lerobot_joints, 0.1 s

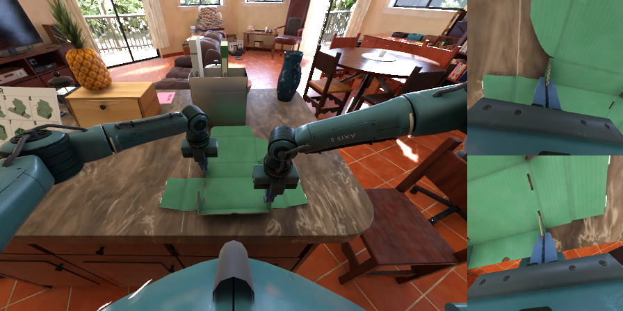R joints 103 29 -122 109 -86 62 -105, 406 -108 64, 0 0 -100, 1 -100 0, 2. L joints 79 23 -90 76 77 -80 55, 547 107 52, 9 0 -100, 3 -100 0, 2. Torso joints 499. Base. Head 0 43. Camera 110 0 513, 73 0 -68, 0 -100 0
{"right_j1.pos": 103.3, "right_j2.pos": 28.5, "right_j3.pos": -121.9, "right_j4.pos": 108.8, "right_j5.pos": -86.0, "right_j6.pos": 62.4, "right_j7.pos": -104.5, "right_grip.pos": 2, "left_j1.pos": 78.6, "left_j2.pos": 23.5, "left_j3.pos": -90.0, "left_j4.pos": 76.3, "left_j5.pos": 76.9, "left_j6.pos": -80.2, "left_j7.pos": 55.5, "left_grip.pos": 2, "t1.pos": 499.5, "forward.pos": 0.0, "left.pos": 0.0, "turn_left.pos": 0.0, "pan.pos": 0.0, "tilt.pos": 43.1}

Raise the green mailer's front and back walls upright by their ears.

{"right_j1.pos": 97.3, "right_j2.pos": 24.5, "right_j3.pos": -118.8, "right_j4.pos": 91.8, "right_j5.pos": -70.7, "right_j6.pos": 71.2, "right_j7.pos": -120.8, "right_grip.pos": 3, "left_j1.pos": 78.3, "left_j2.pos": 26.1, "left_j3.pos": -91.0, "left_j4.pos": 83.2, "left_j5.pos": 71.8, "left_j6.pos": -77.4, "left_j7.pos": 60.3, "left_grip.pos": 3, "t1.pos": 498.7, "forward.pos": 0.0, "left.pos": 0.0, "turn_left.pos": 0.0, "pan.pos": 0.1, "tilt.pos": 43.0}
